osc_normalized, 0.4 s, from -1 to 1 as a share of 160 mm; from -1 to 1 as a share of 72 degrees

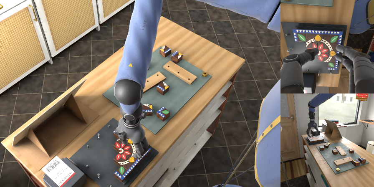R 600 67 93, 1 1 -100, -92 39 0, 52, tips 0 -38 176, 15 36 178, -15 37 178. Base. Camera 396 609 1189, 18 -58 -79, -95 -31 1

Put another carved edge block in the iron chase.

[-0.058, -0.661, 0.000, -0.002, -0.001, -0.011, 0.31, 0.000, 0.000, 0.000, 0.000, 0.000, 0.000, 0.000, 0.000, 0.000, 0.000, 0.001, 0.001]
